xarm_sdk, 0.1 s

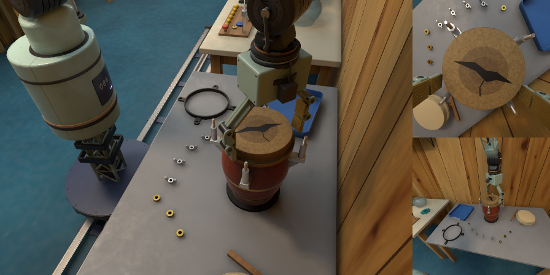R 722 -359 926, 0 0 -100, 84 54 0, 176. Base. Camera 678 -870 1470, -13 68 -72, 99 13 -7
arm.set_servo_cartesian([721.7, -359.0, 925.9, 179.9, 0.1, 122.9])
arm.set_gripper_position(850)
base.move(0.0, 0.0, 0.0)

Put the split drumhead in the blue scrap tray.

arm.set_servo_cartesian([721.8, -358.9, 925.7, 179.9, 0.1, 122.9])
arm.set_gripper_position(728)
base.move(0.0, 0.1, 0.0)
